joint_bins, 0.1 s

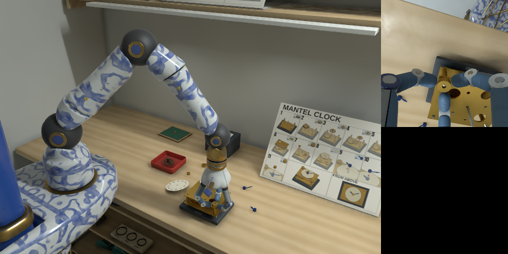R joints 50 39 -11 107 11 35 -143, 294 -387 62, -1 -1 -100, 25 97 -1, 24, tips 0 -20 133, 17 10 133, -17 10 132. Torso joints 558. Base. Camera -446 -791 766, 74 50 -45, 56 -83 0

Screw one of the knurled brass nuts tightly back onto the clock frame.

127 128 127 128 129 128 130 37 128 130 128 126 127 128 130 127 128 128 128 128 128
